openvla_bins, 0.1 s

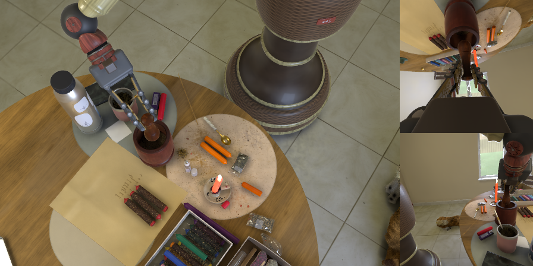R -141 -37 1001, 49 80 35, 81 -57 15, 26. Camera 1120, -2 -39 -92

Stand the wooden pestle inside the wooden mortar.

128 132 138 128 128 128 0
